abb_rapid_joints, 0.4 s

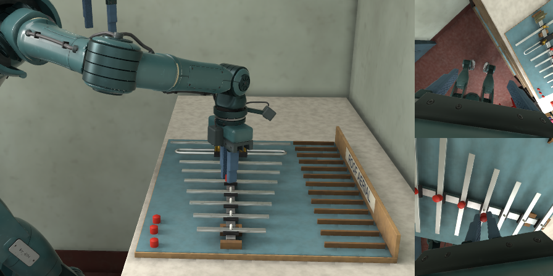R joints 30 88 -46 98 -94 75 23, 364 -504 79, 0 1 -100, -21 -98 0, 15. L joints 110 14 -81 101 -68 99 -90, 352 -10 337, 0 0 -100, 0 -100 0, 110. Torso joints 386. Base. Camera -374 -1314 564, 60 72 -34, 77 -64 0
T_ROB_R: MoveAbsJ [30.5,87.6,-45.6,98.4,-94.1,75.5,22.8], vmax, fine, tool0;
T_ROB_R: g_MoveTo 14.6;
T_ROB_L: MoveAbsJ [110.3,14.1,-81.2,101.2,-67.7,99.0,-89.6], vmax, fine, tool0;
T_ROB_L: g_MoveTo 110.0;
Set_torso [386.0];
Set_base [0.0,0.0,0.0];

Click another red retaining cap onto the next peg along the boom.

T_ROB_R: MoveAbsJ [30.5,87.1,-45.6,98.0,-94.5,75.5,22.8], vmax, fine, tool0;
T_ROB_R: g_MoveTo 0.0;
Set_base [0.1,-0.1,0.0];
